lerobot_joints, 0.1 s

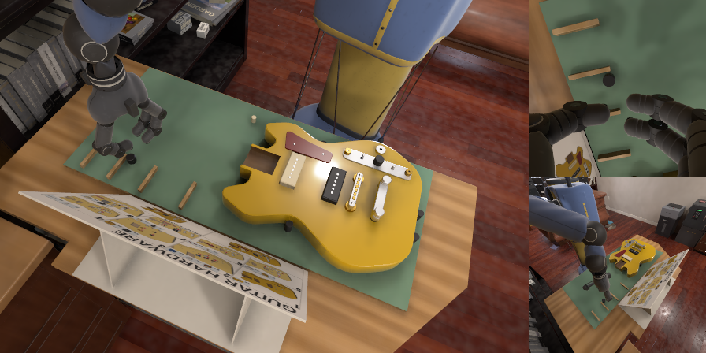R joints 121 24 -129 81 -69 32 -32, 901 -207 85, -1 1 -100, -100 8 1, 17, tips 0 -20 159, 15 19 161, -15 18 160. Torso joints 552. Base. Camera 1154 244 716, -47 -24 -85, -56 82 8
{"j1.pos": 120.7, "j2.pos": 23.6, "j3.pos": -129.2, "j4.pos": 81.2, "j5.pos": -68.5, "j6.pos": 32.2, "j7.pos": -31.7, "grip.pos": 11, "thumb_x.pos": 0.0, "thumb_y.pos": -20.4, "thumb_z.pos": 158.8, "index_x.pos": 15.2, "index_y.pos": 18.8, "index_z.pos": 160.7, "middle_x.pos": -15.2, "middle_y.pos": 18.4, "middle_z.pos": 159.9, "t1.pos": 552.3, "forward.pos": 0.0, "left.pos": 0.0, "turn_left.pos": 0.0}

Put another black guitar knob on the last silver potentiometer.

{"j1.pos": 118.6, "j2.pos": 24.1, "j3.pos": -130.1, "j4.pos": 79.8, "j5.pos": -67.2, "j6.pos": 30.0, "j7.pos": -32.7, "grip.pos": 11, "thumb_x.pos": 0.0, "thumb_y.pos": -20.4, "thumb_z.pos": 158.9, "index_x.pos": 15.2, "index_y.pos": 18.9, "index_z.pos": 160.6, "middle_x.pos": -15.2, "middle_y.pos": 18.2, "middle_z.pos": 159.7, "t1.pos": 552.4, "forward.pos": 0.0, "left.pos": 0.0, "turn_left.pos": 0.0}
